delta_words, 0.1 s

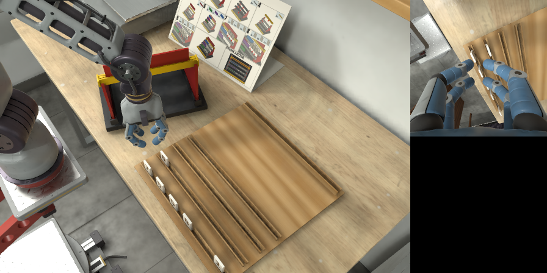R -147 732 546, 0 100 -1, 97 0 24, 15, tips 19 -15 147, 18 16 147, -18 15 146, -18 -16 146. Base. Camera 900, 0 80 60, 100 0 0

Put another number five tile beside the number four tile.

R right 11 down 30 near 31 ccw 10 close 1t500500500i500500500m500500500r500501500 B500500500
